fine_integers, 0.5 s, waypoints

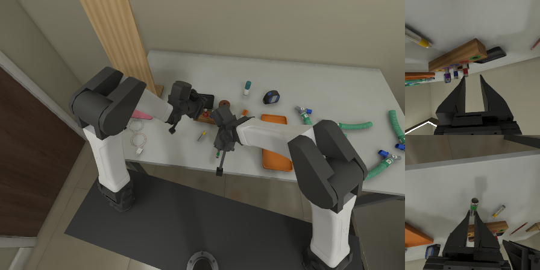R 362 44 48, 39 17 -91, 0 98 18, 11. L 502 179 81, 76 -32 -56, 44 89 9, 32. Camera 18 19 730, 49 14 -86, 28 -96 0
36157,4416,4826,530,27344,2512,1056,50183,17893,8072,5407,21011,-1698,3172

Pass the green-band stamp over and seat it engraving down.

37497,5978,7032,2944,29441,4823,57,45759,17907,11102,7503,20100,-1381,3172
